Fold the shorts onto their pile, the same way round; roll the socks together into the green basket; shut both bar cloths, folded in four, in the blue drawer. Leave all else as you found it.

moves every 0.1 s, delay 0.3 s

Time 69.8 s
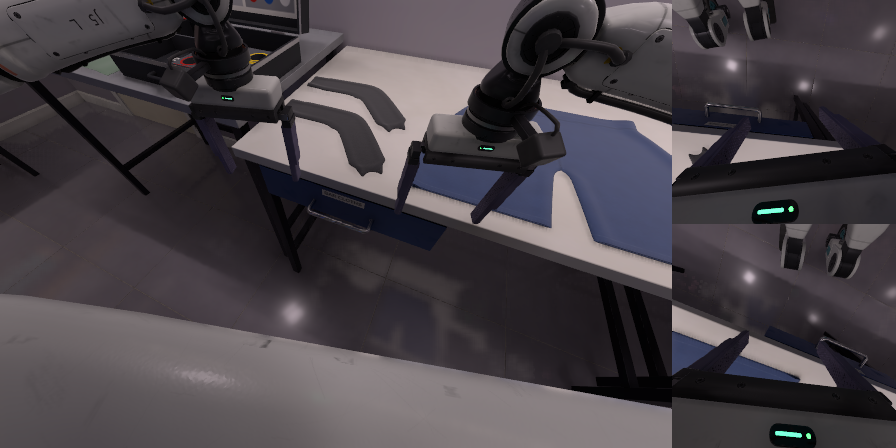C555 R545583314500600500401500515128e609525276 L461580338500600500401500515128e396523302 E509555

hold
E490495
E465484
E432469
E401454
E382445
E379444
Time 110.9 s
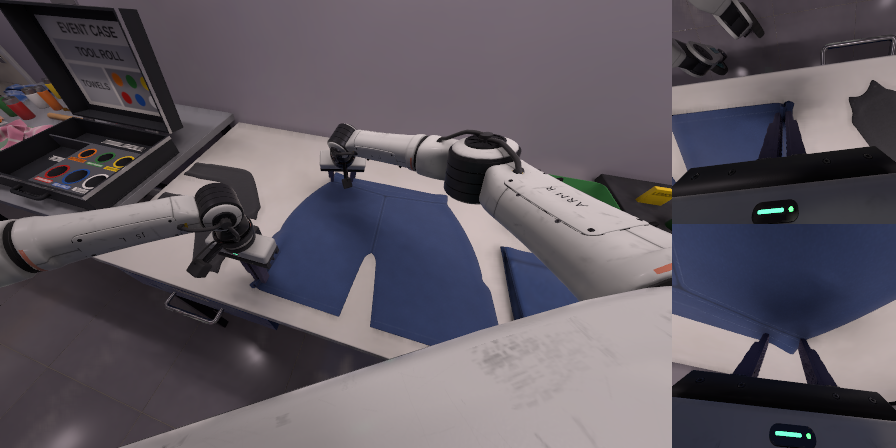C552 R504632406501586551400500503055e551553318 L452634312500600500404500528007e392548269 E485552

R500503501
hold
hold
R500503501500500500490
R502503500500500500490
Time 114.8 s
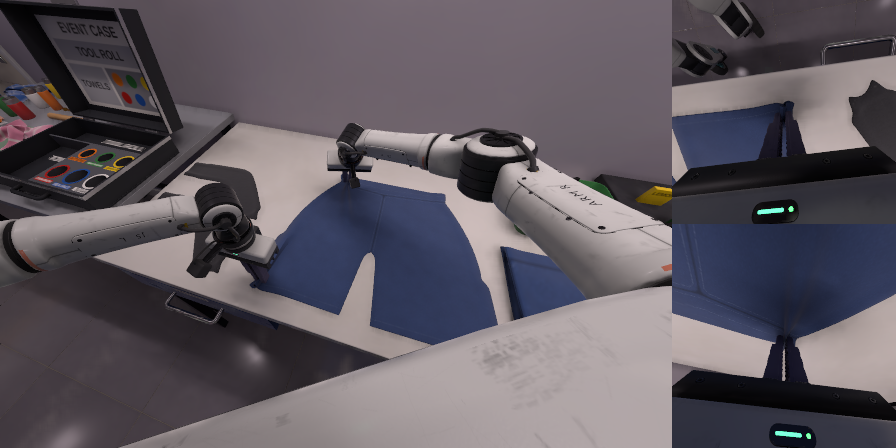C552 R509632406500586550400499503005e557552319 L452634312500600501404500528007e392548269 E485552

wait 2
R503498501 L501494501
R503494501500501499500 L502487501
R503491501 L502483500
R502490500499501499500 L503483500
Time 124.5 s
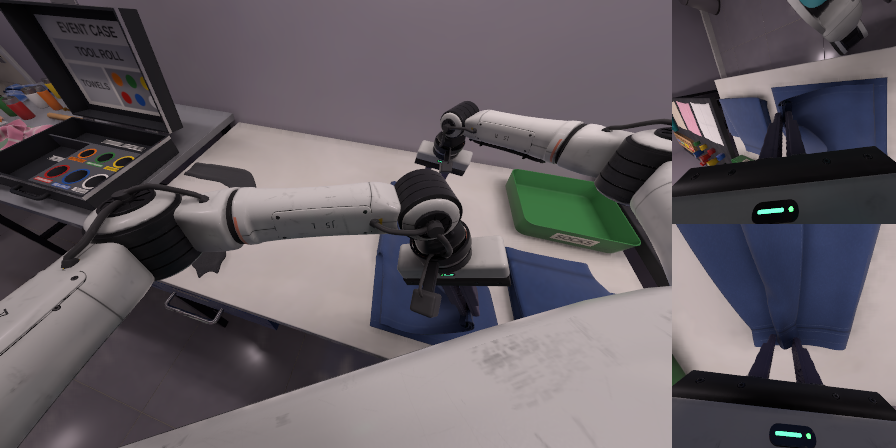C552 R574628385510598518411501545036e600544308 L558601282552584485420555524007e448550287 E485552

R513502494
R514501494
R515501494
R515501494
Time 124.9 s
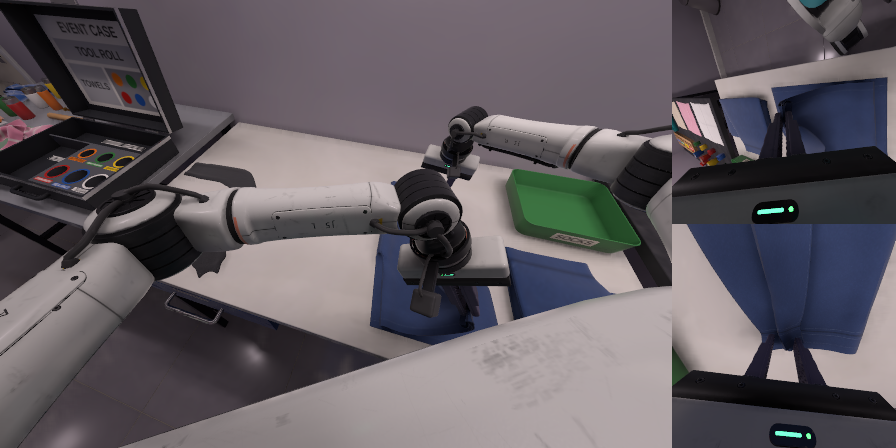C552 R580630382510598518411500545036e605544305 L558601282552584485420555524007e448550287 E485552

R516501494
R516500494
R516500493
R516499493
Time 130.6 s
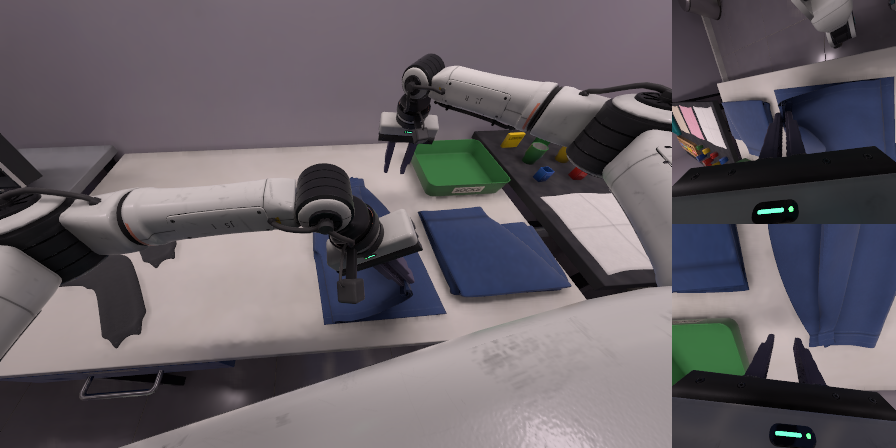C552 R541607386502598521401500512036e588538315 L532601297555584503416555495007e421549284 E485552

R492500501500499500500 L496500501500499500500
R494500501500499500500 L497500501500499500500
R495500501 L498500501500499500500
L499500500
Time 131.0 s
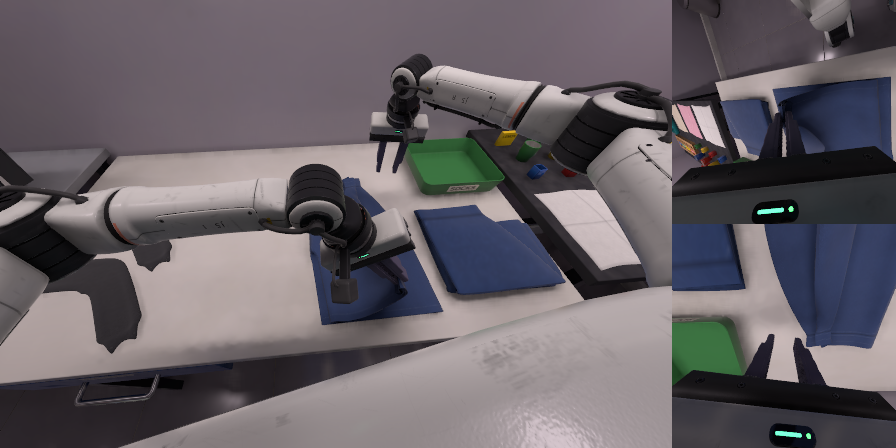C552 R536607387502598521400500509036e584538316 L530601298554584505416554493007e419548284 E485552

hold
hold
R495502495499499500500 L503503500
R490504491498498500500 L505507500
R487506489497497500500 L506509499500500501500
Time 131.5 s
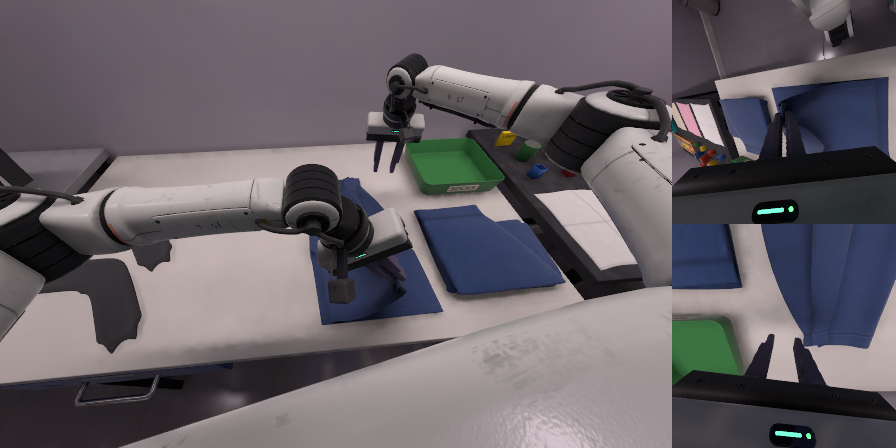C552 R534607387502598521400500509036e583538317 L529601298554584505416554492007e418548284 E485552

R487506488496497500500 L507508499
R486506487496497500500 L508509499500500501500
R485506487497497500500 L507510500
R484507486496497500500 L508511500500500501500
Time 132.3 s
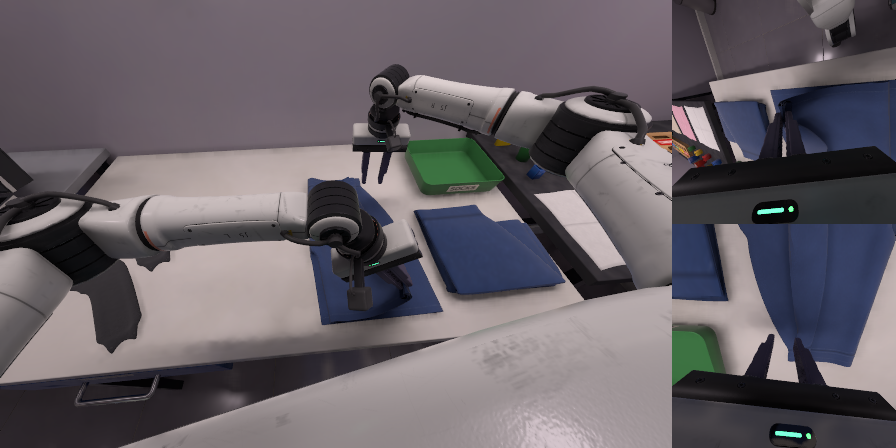C552 R524611378501599512400501501036e578540318 L534608298552585505415552492007e424551285 E485552

R484507486496496500500 L508510499500500501500
R485506487496497500500 L508509499
R487505488497498500500 L507509500
R488505489497498500500 L506508500
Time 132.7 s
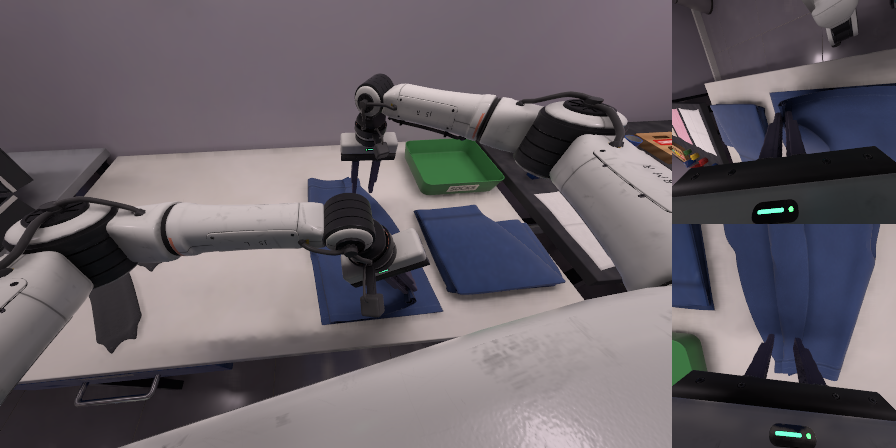C552 R517615372501600507400501496036e574542319 L538613297551586505415552492007e428553285 E485552

R489505490497498500500 L506507500500500501500
R493503494
L501502499
hold
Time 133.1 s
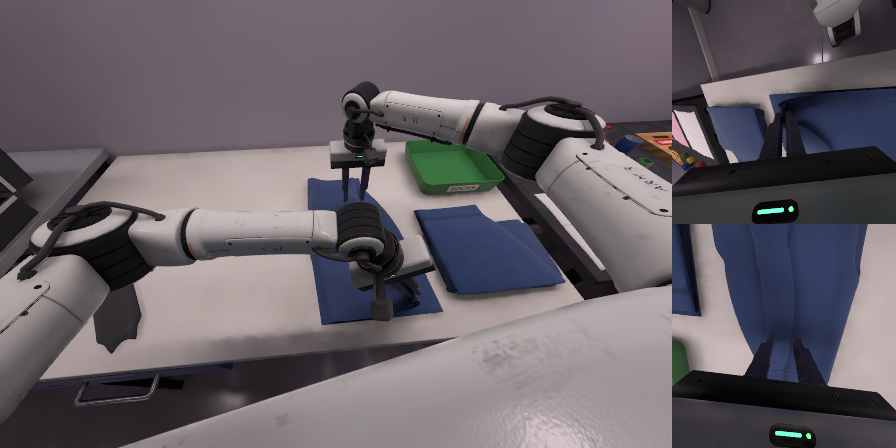C552 R511617366501600502400501492036e570543319 L541617297551586505414551492007e432555285 E485552

hold
R500505502
R500510504500499500500
R500513504500499499500
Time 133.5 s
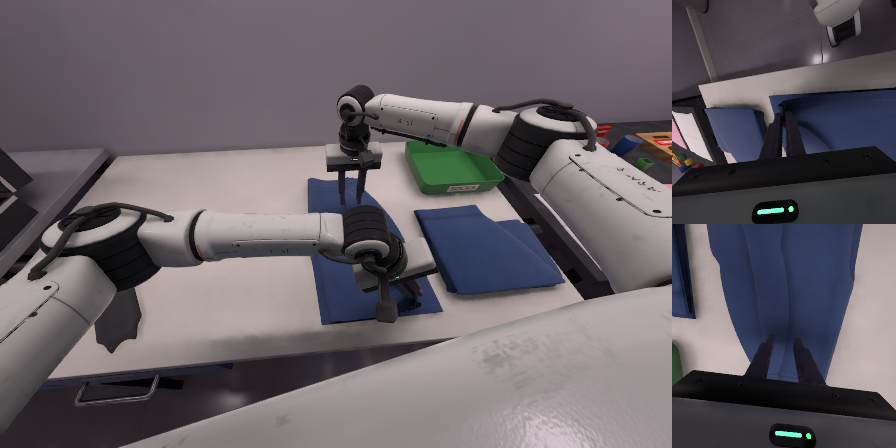C552 R509618365501600500400501491036e569544320 L542618297550587505414550492007e434555286 E485552

R499514505
R499515505500500499500
R500514505
R499512504501500499500
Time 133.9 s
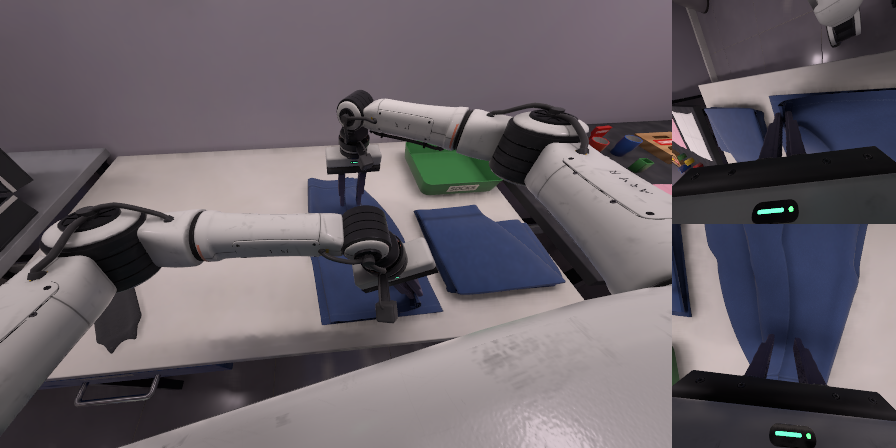C552 R509622366501600500400501490036e567545319 L542618297550587505414550492007e434555286 E485552

R499511504
R500507502
R500502501
hold
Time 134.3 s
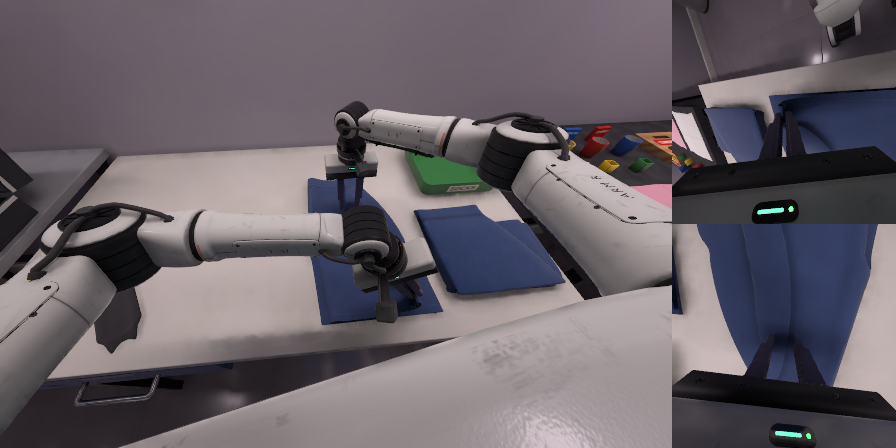C552 R509628368502600500400502490036e563548319 L542618297550587505414550492007e434555286 E485552

hold
hold
hold
R500501500
R500502500
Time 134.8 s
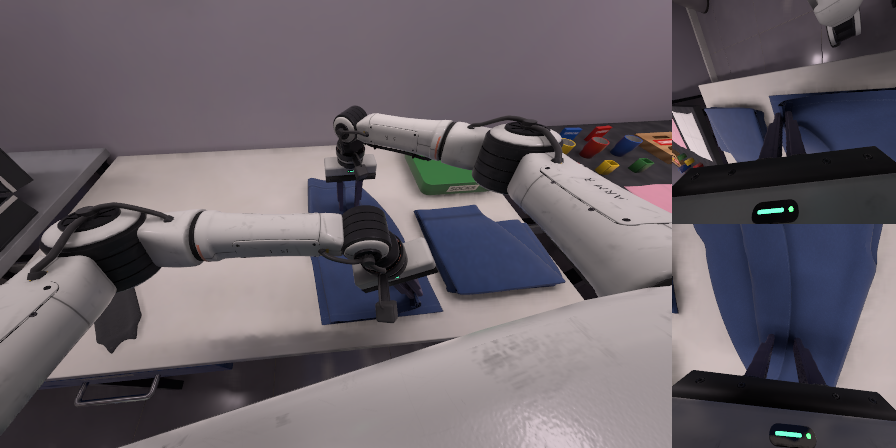C552 R509629369503600500400503491036e562549319 L542618297550587505414550492007e434555286 E485552

R500503500
R500502500
R500502500
R500502500
R500503500
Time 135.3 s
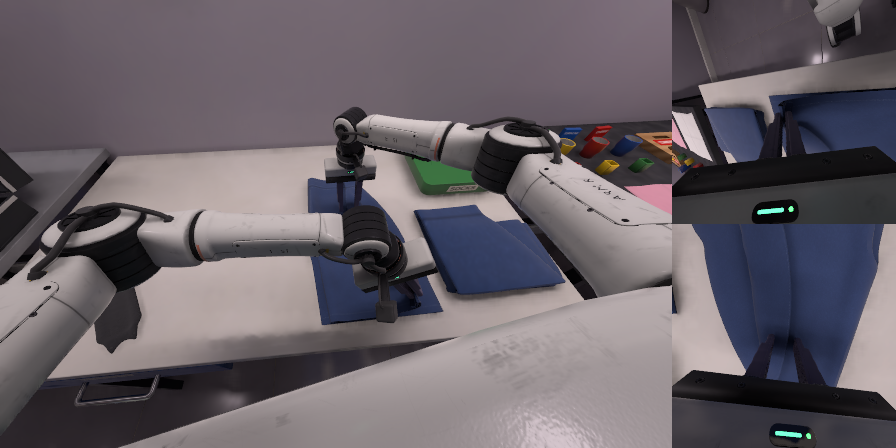C552 R509630369503600500400503491036e562549319 L542618297550587505414550492007e434555286 E485552

hold
R500502500
R500502500
R500503500
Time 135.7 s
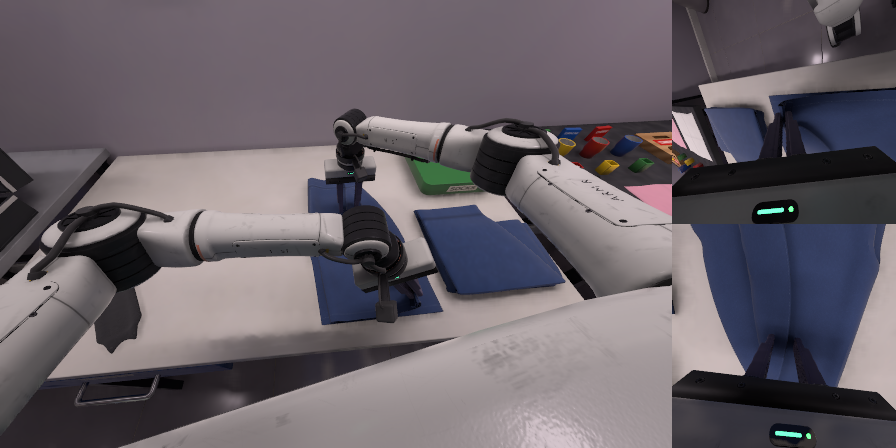C552 R508631369503600500400503490036e562550319 L542618297550587505414550492007e434555286 E485552

R501503500
R501503500
hold
R500503500
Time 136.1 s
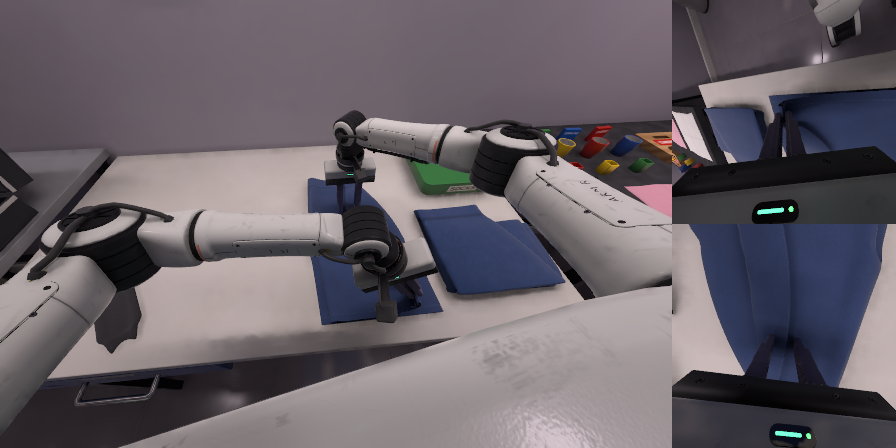C552 R508632369503600500400503491036e562550319 L542618297550587505414550492007e434555286 E485552

R500503500
R500500500
hold
hold
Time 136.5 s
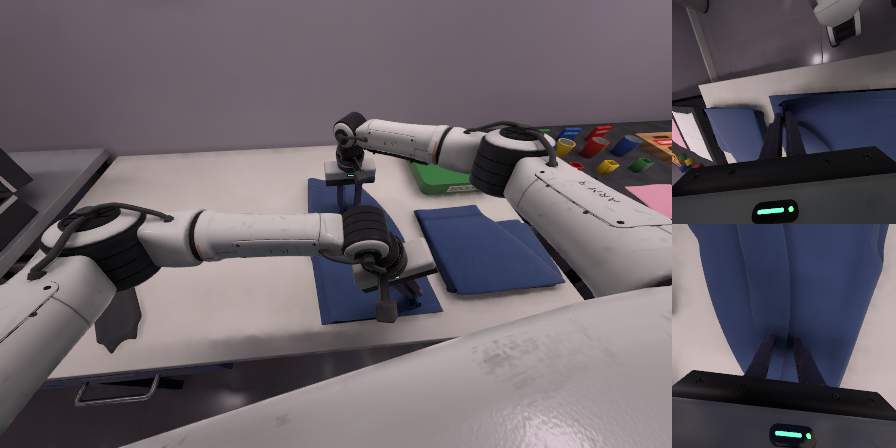C552 R508633369503600501400503491036e562550319 L542618297550587505414550492007e434555286 E485552

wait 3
R502501500500500500486
R504501500
R505501501
R504501501
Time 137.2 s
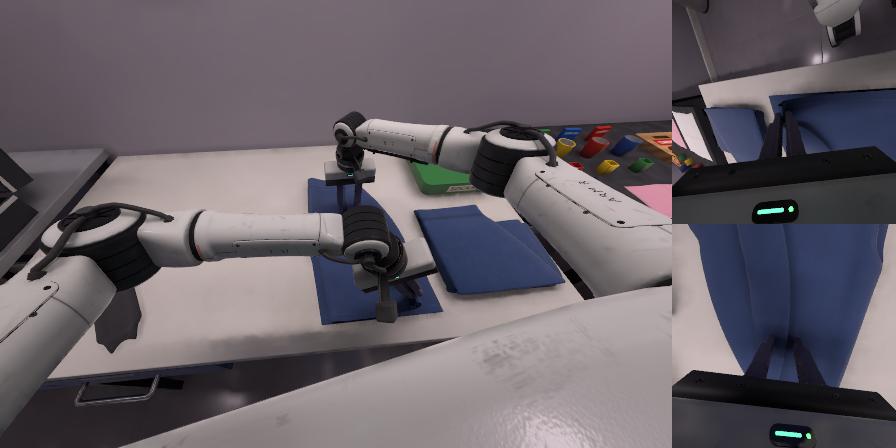C552 R508633369503600501400503491036e562550319 L542618297550587505414550492007e434555286 E485552

hold
hold
hold
hold
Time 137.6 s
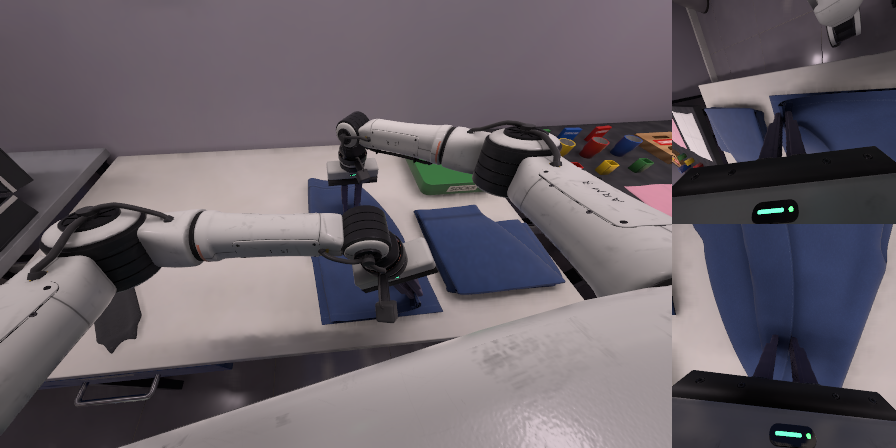C552 R510633369503600501400503491022e563550319 L542618297550587505414550492007e434555286 E485552

R503500500500500500490
R505500500500500500490
R506501501500500500490
R505501501
R502501500500500500494
R501501500500500499494
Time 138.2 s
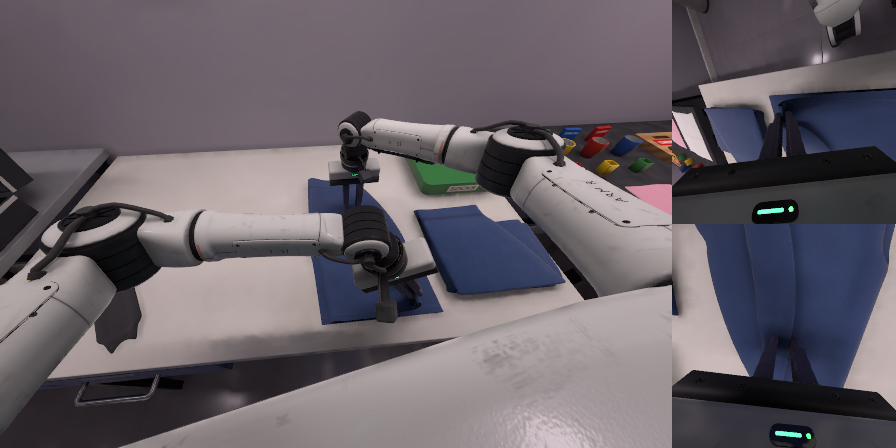C552 R511632369503600501400503491013e564550319 L542618297550587505414550492007e434555286 E485552

hold
R500500501500500500500
hold
hold
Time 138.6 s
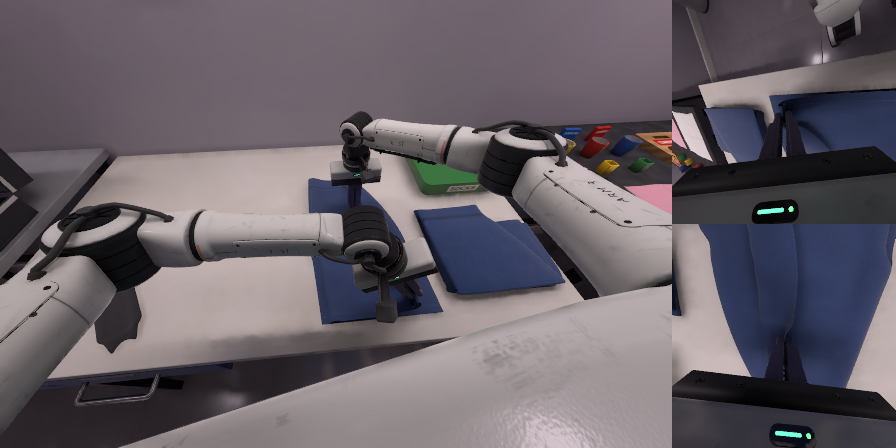C552 R512633369503600500401503490003e565550319 L542618297550587505414550492007e434555286 E485552

R500501500
hold
R501498500500500501500
R502493500500500503500
R502491501499500505495
R503491500499500505500
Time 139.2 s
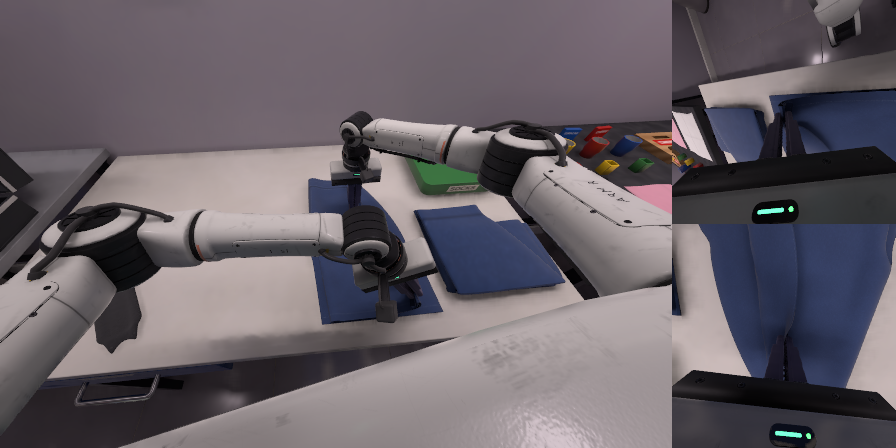C552 R512632369503600500401503490003e565550319 L542618297550587505414550492007e434555286 E485552

R503491500499500505500
R504491500500500505500
R506492500499500506500
R507494500499500508500
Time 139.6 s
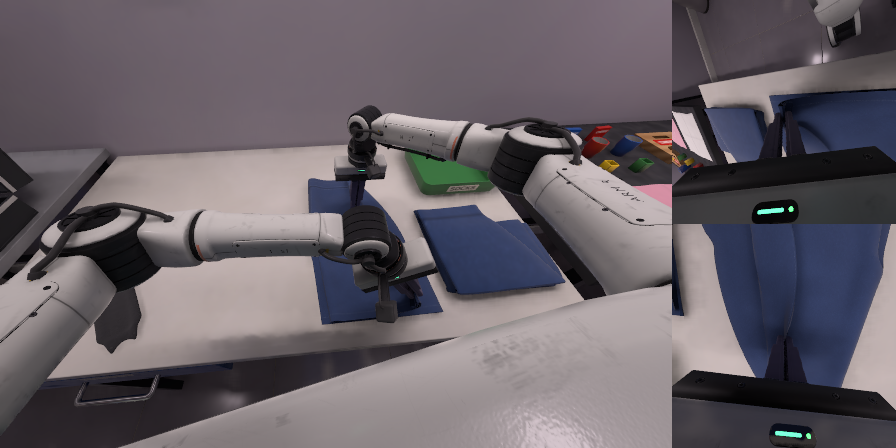C552 R514629369496600500401496491002e571549318 L542618297550587505414550492007e434555286 E485552

R509494501499500509500
R511494501499500509500
R512495501499500510500
R512497501499500510500
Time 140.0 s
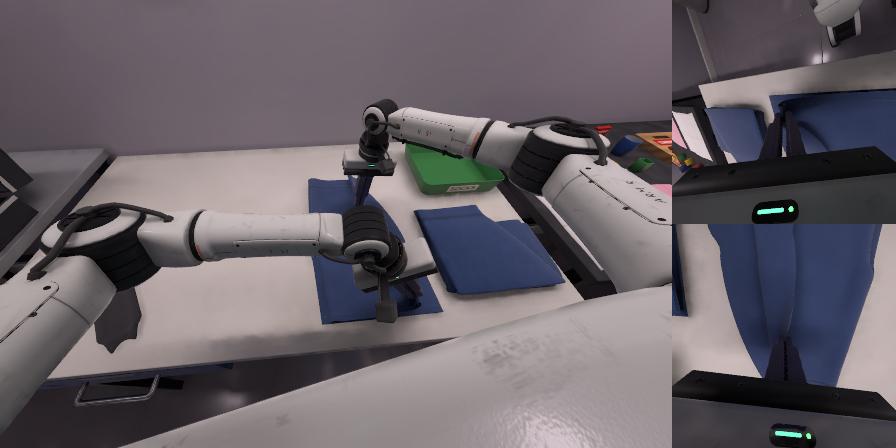C552 R516625369486599499401486491002e579549316 L542618297550587505414550492007e434555286 E485552

R512499501498500510500
R511500501499500510500
R510501501499500509500
R509502501499500508500
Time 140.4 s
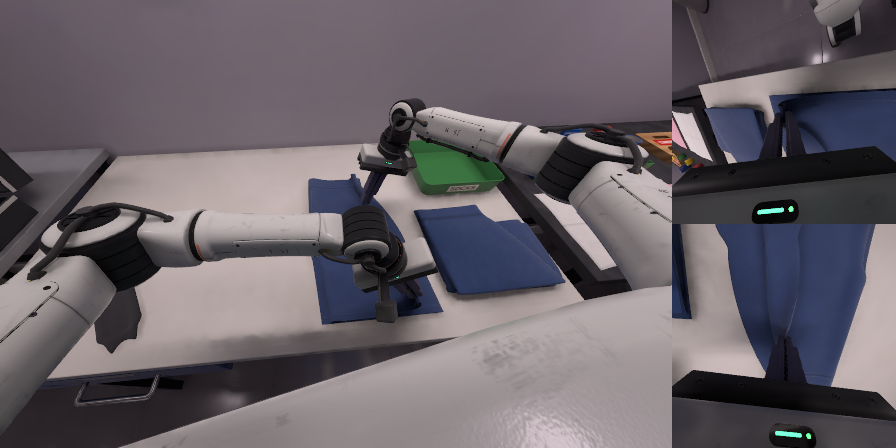C552 R522624370472596497405472491002e588550313 L542618297550587505414550492007e434555286 E485552

R509504501499500507500
R509504501500500507500
R508505500500500507500
R508505501499501507500
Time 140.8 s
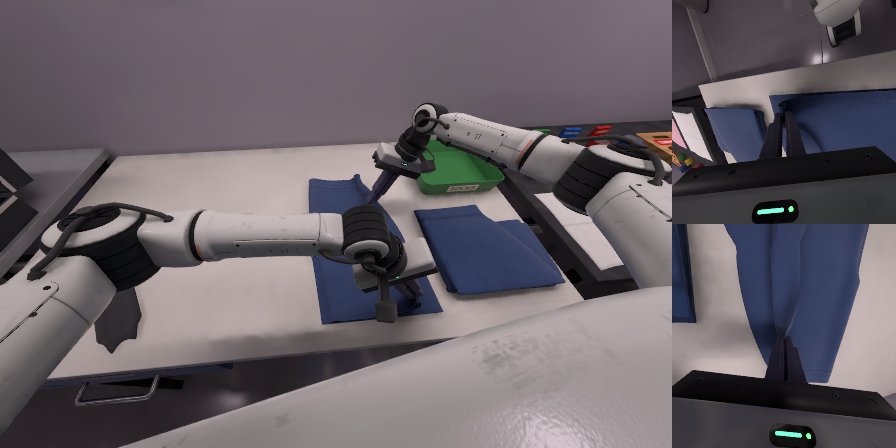C552 R525624370461592496409461491002e593552311 L542618297550587505414550492007e434555286 E485552

R505504500
R502501500500500502500
hold
R500500500
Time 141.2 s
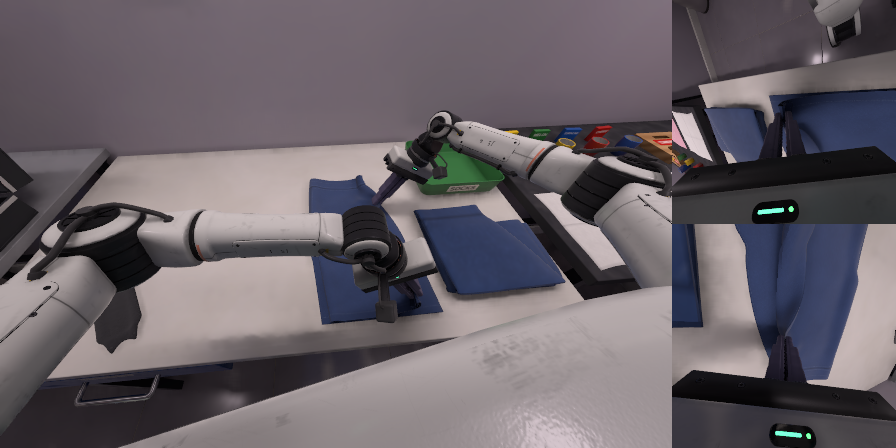C552 R529626370451587495413451492002e596555308 L542618297550587505414550492007e434555286 E485552

hold
hold
R500501500500500499500 L502503500
R501502500500500498500 L503506500
R502503500500500498500 L504507500
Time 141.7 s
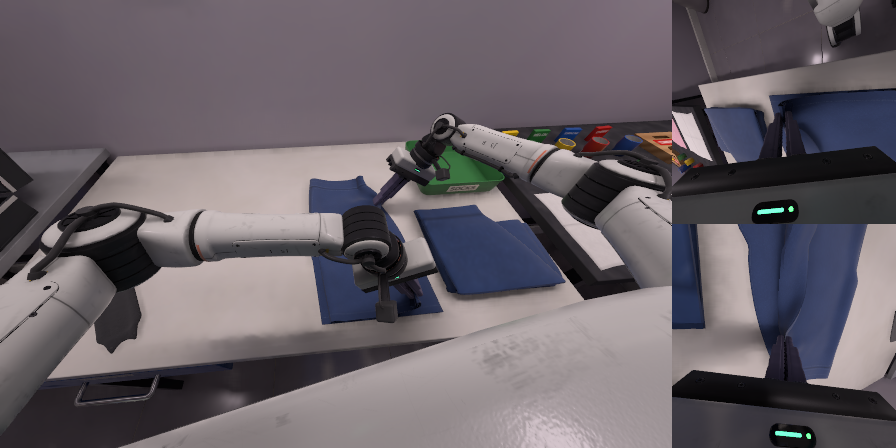C552 R530626370450586495414450492002e597555307 L542618297550587505414550492007e434555286 E485552

R502503500500500498500 L505508500
R502504500501500498500 L505508500
R502504500501500498500 L505509500
R502504499500500498500 L505509500
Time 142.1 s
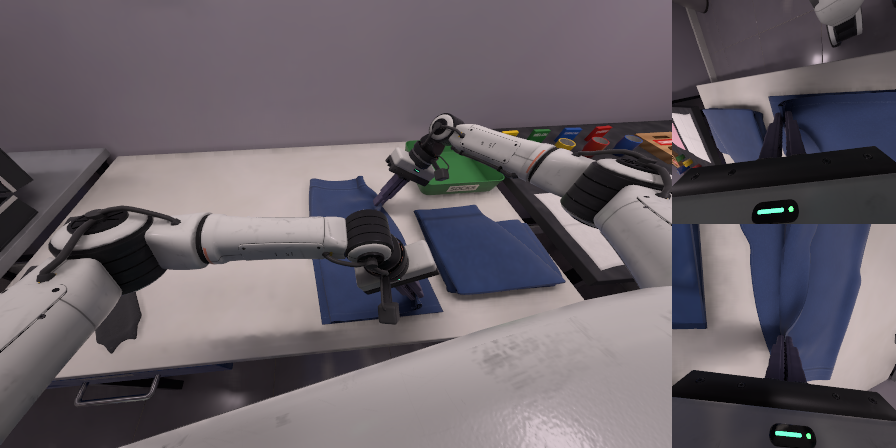C552 R530628371453588495412452492002e596555308 L544621297550587505414550492007e436557285 E485552

R502503500500500498500 L505508500
R502503500500500498500 L505507500
R501503500 L504506500
R501502500500500499500 L502504500
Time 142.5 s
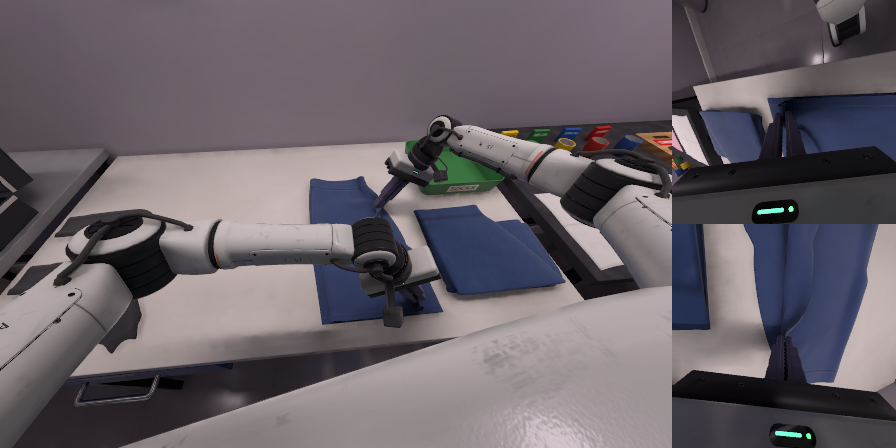C552 R531629370455589496411455492002e596555308 L546625297550587505414550492007e438559285 E485552

hold
hold
hold
R500499500500500500523 L500500500500500500529
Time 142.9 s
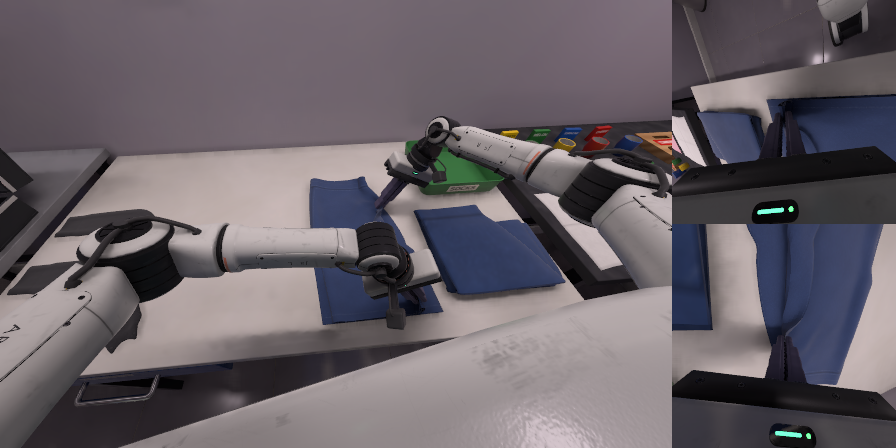C552 R532630370457590496410457492002e595555308 L547627297550587505414550492007e439560284 E485552

R500499500500500501500
hold
R502500500500500500500 L501500500500500499500
R506501500500500498500 L505503500500500498500
R511502499500500497500 L509505499500500497500
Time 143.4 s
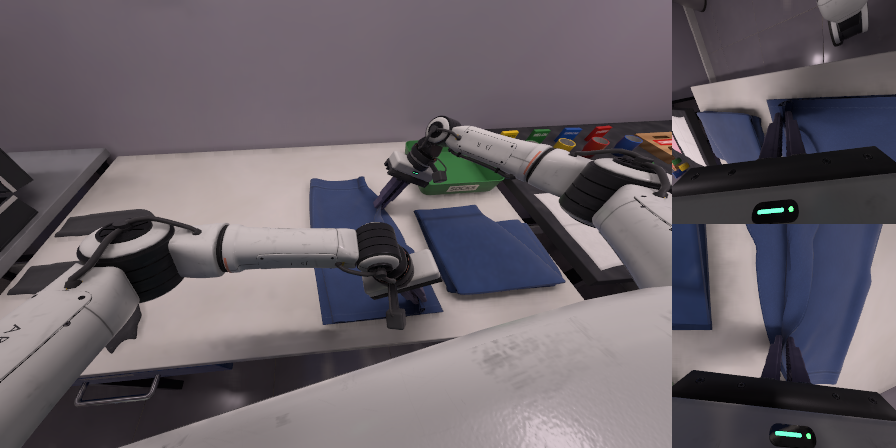C552 R532630370456590496411456492020e596555308 L547627297550587505414550492010e439560285 E485552

R514501499501500496500 L511506499500500497500
R515500499501500496500 L511505500500500497500
R515499499500500496500 L512503501501500497500
R515499499500500496500 L514502501501500497500
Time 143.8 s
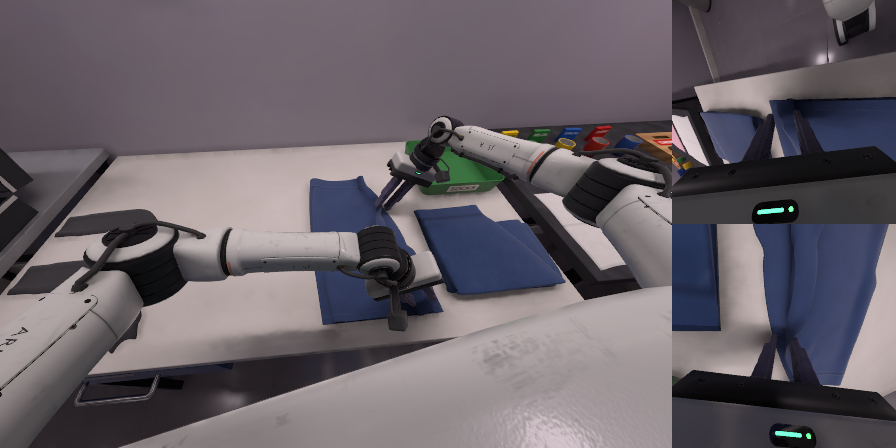C552 R535630370459591496409459492025e597555308 L549628297553585505415553492036e440562284 E485552

R514498499500500496500 L516502501500500496500
R513496499500500497500 L517502501500500496500
R511493499500500497500 L515502501500500496500
R510489499500500497500 L512502501500500496500
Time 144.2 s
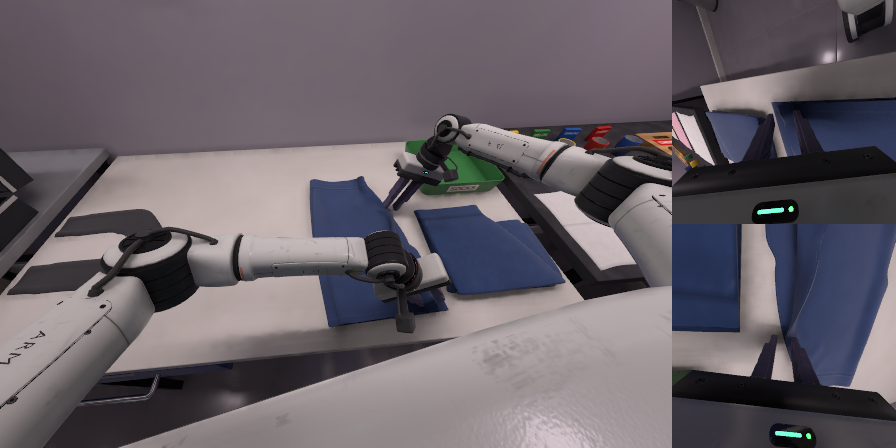C552 R542630370465594497407465491025e599553306 L555629297556583505418556493036e443564283 E485552

R510485499500500497500 L508499501
R510482499500500497500 L504495501500500500500
R510481499500500497500 L502487502500500501500
R511480498500500497500 L501481503500500501500
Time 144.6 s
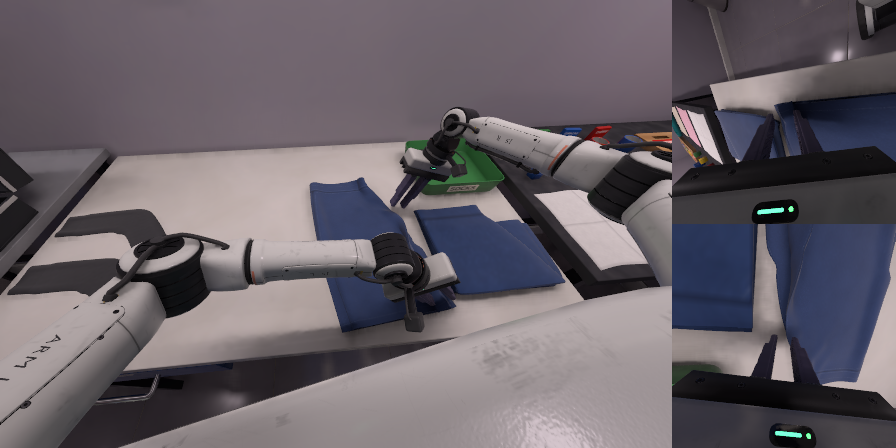C552 R547626369469595497405469491025e602551306 L561629298561579505421561493036e446566282 E485552

R511482497500501496500 L501480504500500502500
R512484498500501496500 L500483503500500503500
R513486497500502496500 L498486504500500504500
R513485497500503495500 L496488504499500505500
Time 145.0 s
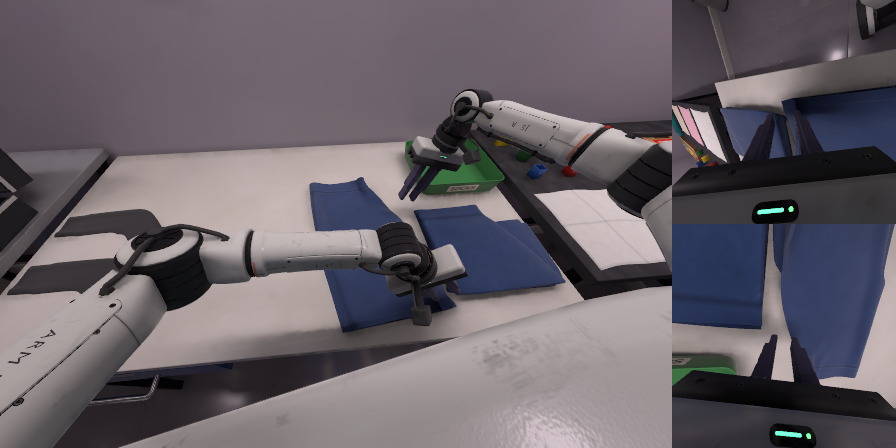C552 R552616368475597498404475492025e605546304 L562622299559581505420559493036e448561284 E485552

R513486497500503495500 L494488504499500505500
R512486496500503496500 L493488504500500505500
R513487496500503496500 L491490505500500505500
R513487496500503496500 L489491505499500505500
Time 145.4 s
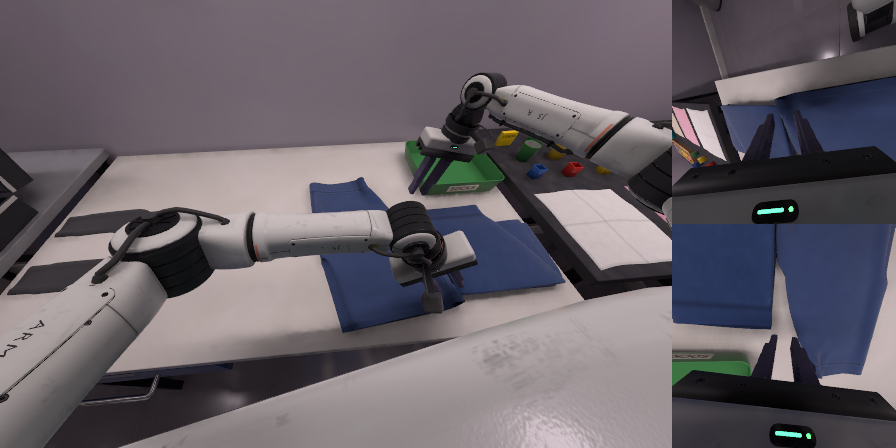C552 R557611367481598499402481495025e607543303 L560617300554584505416554492036e449557285 E485552

R512488495499502496500 L487492505499500505500
R512488495499502496500 L487492505500500504500
R513488496500503496500 L486493504500500504500
R512489496500503496500 L486494505500500505500
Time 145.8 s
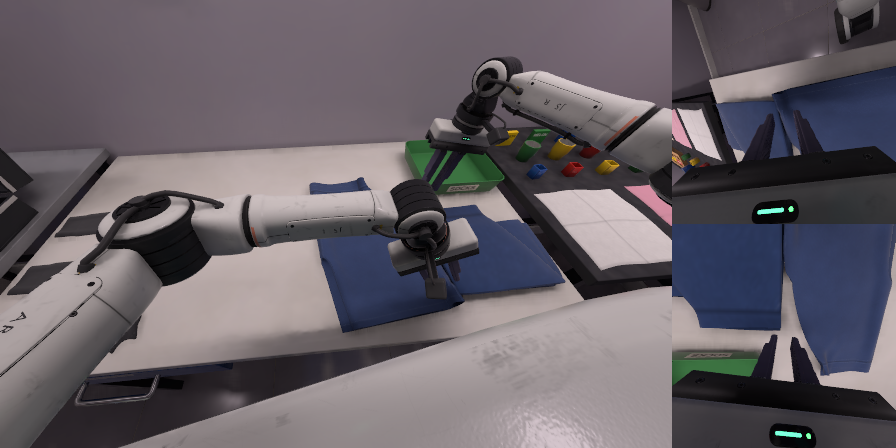C552 R562605366486599500401486499025e610541301 L556612302548588504413548492036e450552287 E485552

R511490495500502496500 L486494505499500504500
R512491495500502496500 L485495505499500504500
R511492496500502497500 L484496504500500504500
R510492496499502497500 L484496504500500504500
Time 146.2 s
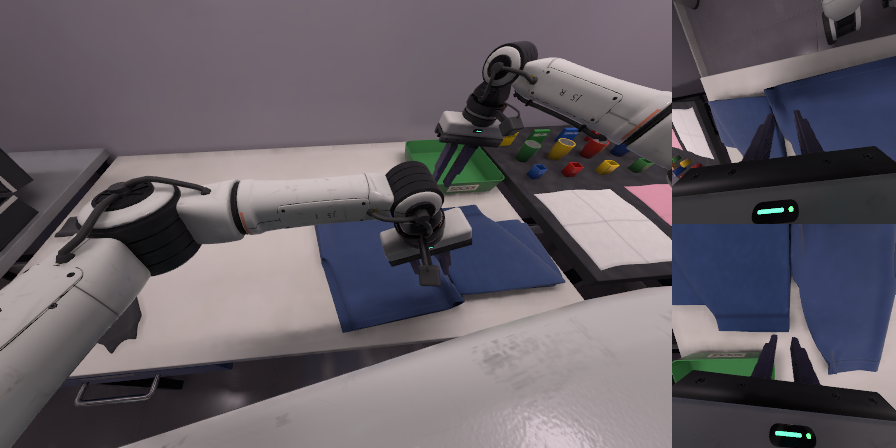C552 R568600364492600500400492503025e612538300 L550609304542591504410542492036e448548288 E485552

R511491496499502497500 L484497504500500504500
R510492495500502497500 L485498504499500503500
R506496497 L490499503499500502500
R502499499 L497500501
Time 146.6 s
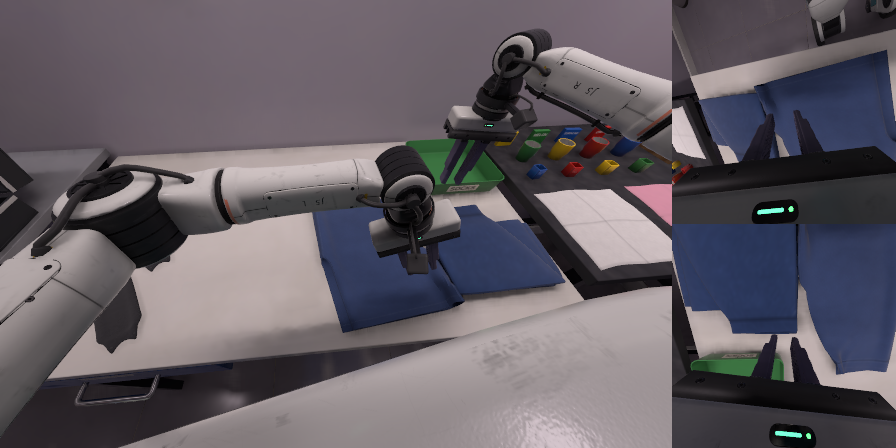C552 R572596362497600500400497506025e613537298 L543607306536593504407537491036e445545288 E485552

hold
hold
R499502498500504500537 L489500503500496501526
R497503495500507500500 L479501507499491502500
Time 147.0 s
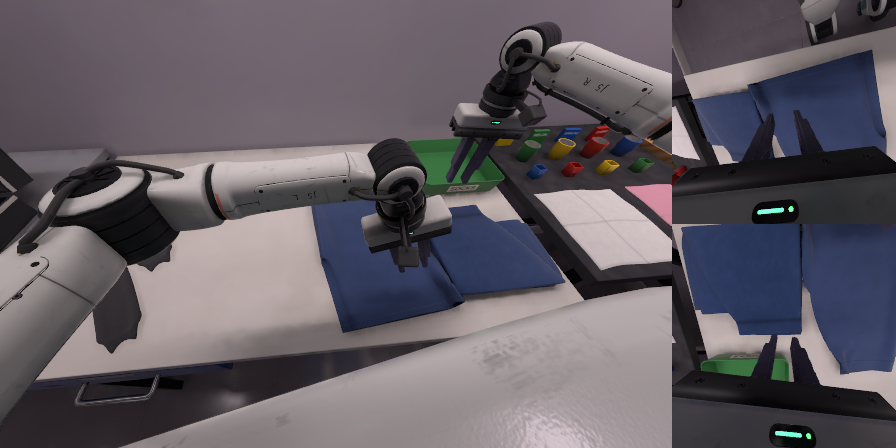C552 R575594361499600500400499508025e614536297 L540607307534594503407534491036e443544288 E485552

R496504494500509501500 L474501509499489502500
R497505493500509501500 L475501508499489502500
R497505493501509501500 L475502507499488503500
R496505494501509502500 L475502508498488503500
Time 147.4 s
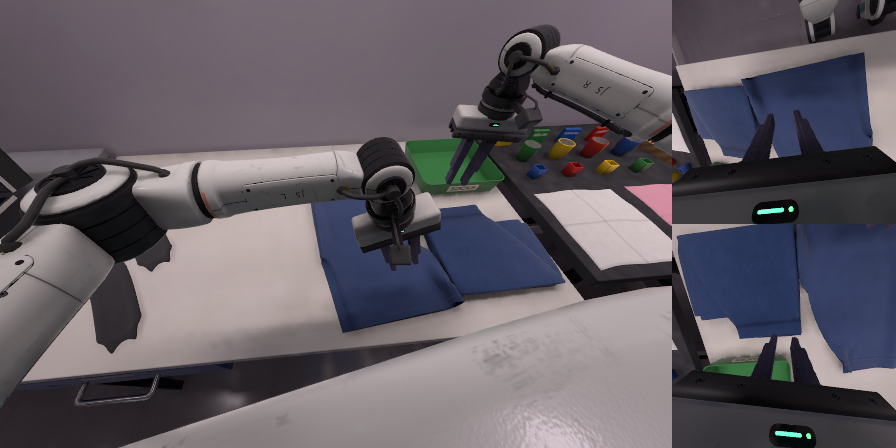C552 R574595359499600501401499515025e615536296 L534607309532595505407533483036e440543288 E485552

R496505494500510502500e504497496 L475502509498488503500
R495505494500510501500 L475502509499487503500
R494505493501510501500 L475502508499486503500
R494507493501511502500 L476502508498486503500
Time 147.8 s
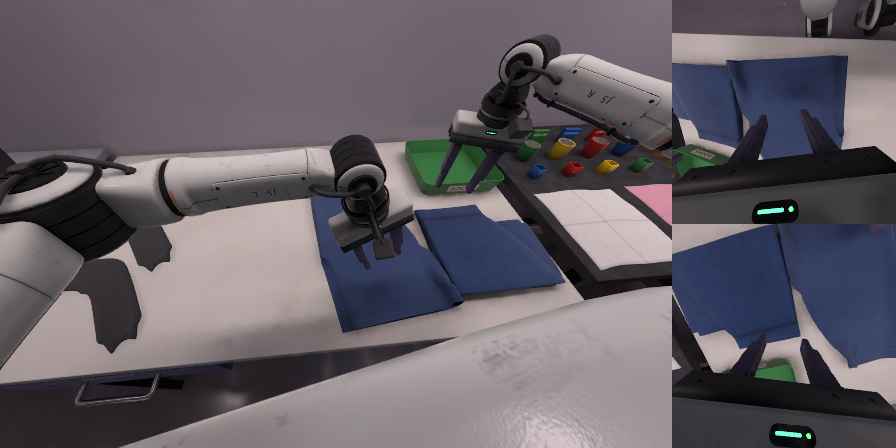C552 R573597357497600502404497529062e617537294 L522608313527596509411529465062e432542288 E485552

R494507493500511502500 L478503509498486503500
R493507493500511502500 L480503510499485503500
R492508493500512501500 L481504509499485503500
R492508493500512501500 L484504509498485503500
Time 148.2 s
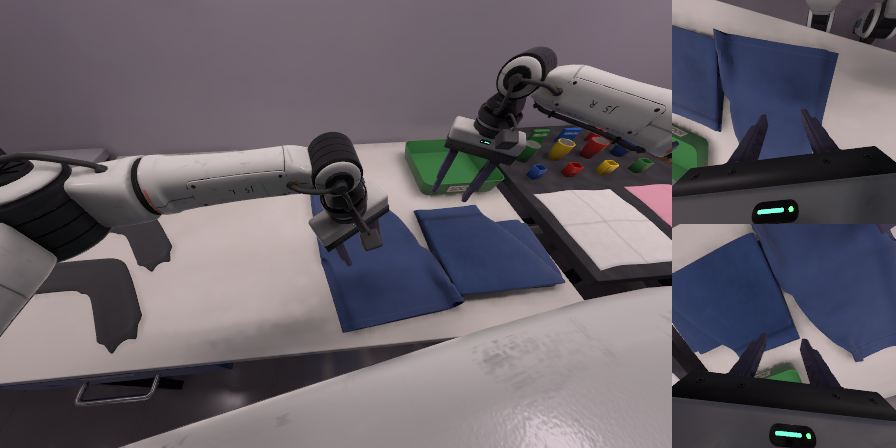C552 R570601353495600503411494546062e619537292 L511609317520597512420524444062e425541287 E485552

R492508494500512502500 L488504509498484503500
R492508494500513502500 L492503509497484502500
R491509494499512502500 L494504509497484500500
R490509495497512501500 L495504508497484499500
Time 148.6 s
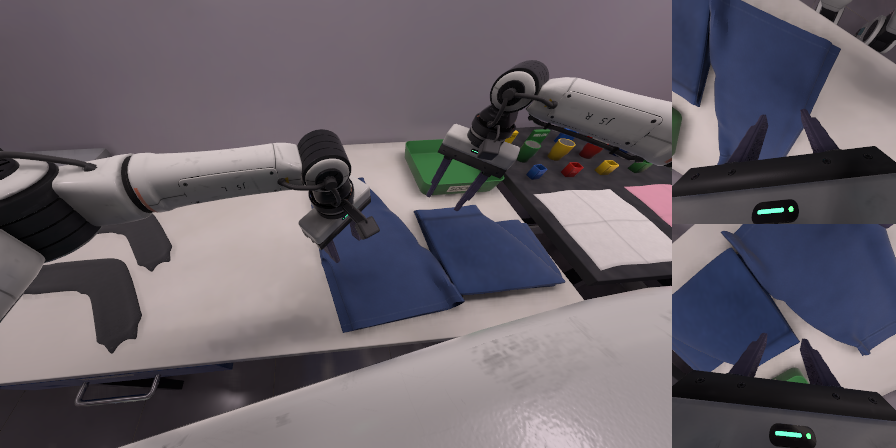C552 R567604350495600504420493560062e620538291 L504610321514598513433519429062e424540287 E485552

R489509495497512501500 L495505508496485499500
R489509494497512502500 L496505508496485498500
R489509494498512502500 L496506507497485498500
R488509495498511501500 L496505507497485498500
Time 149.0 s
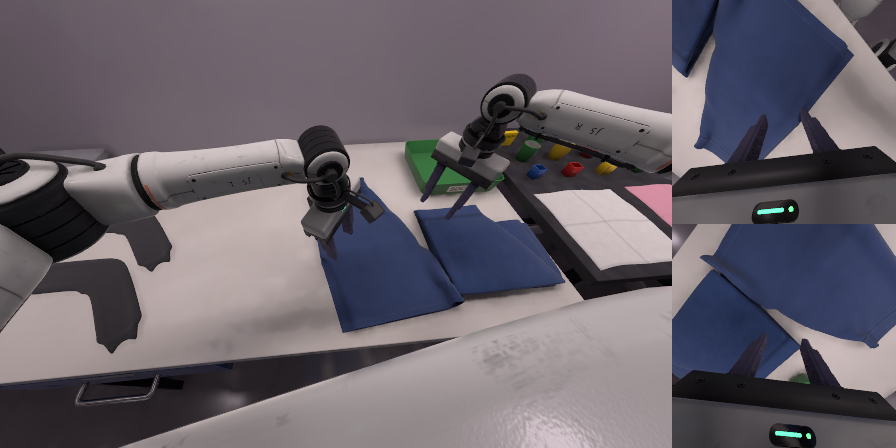C552 R562607348493600503433493574062e619539291 L501612324511599511452515413062e425541287 E485552

R488509495497511501500 L496506507497485499500
R488509496497511502500 L497506506497486499500
R489509496498510502500 L498506505497487498500
R489509496498510501500 L498505505497487498500
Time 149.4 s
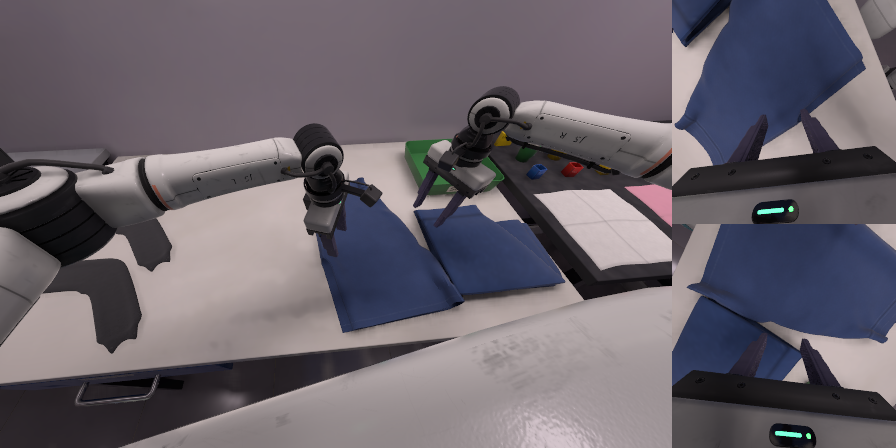C552 R557612345491600500450495586062e617541294 L499615328511599508477510403062e426544287 E485552

R488509496498509501500 L498505505497488499500
R488508497498509501500 L499506505497488499500
R489508497498509501500 L499506504497488499500
R489508497499509501500 L499505504498489499500
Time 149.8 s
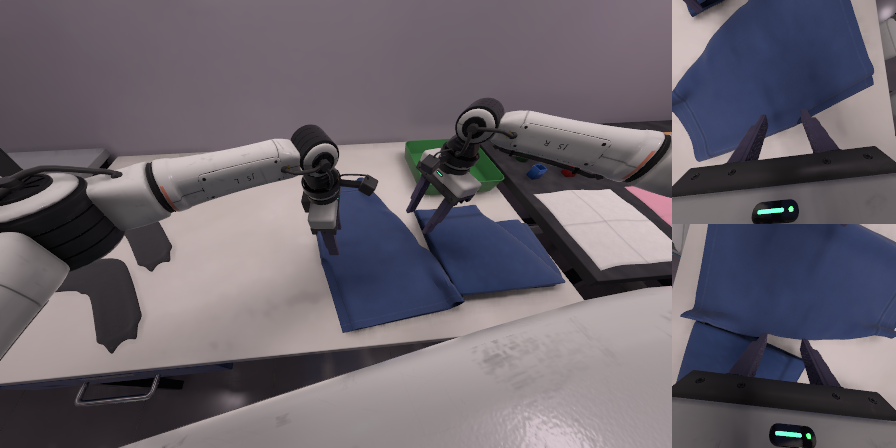C552 R552616344489599499462497593062e616542295 L498617330512599506495506400062e426545287 E485552

R489508497499508501500 L499505504498489499500
R490507497498507501500 L499505503498490498500
R494505499499505501500 L500503502499494499500
hold
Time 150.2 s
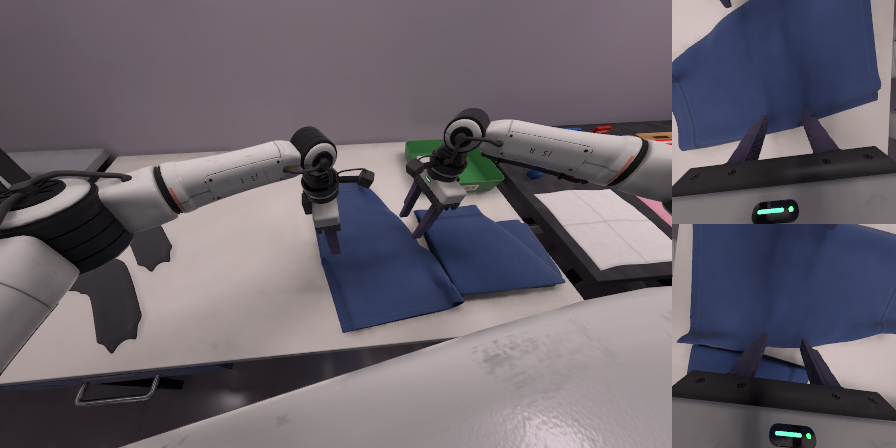C552 R547620342488599498476499597062e613545297 L498620332513599503514502401062e428547287 E485552

hold
hold
L499500500
R499500500
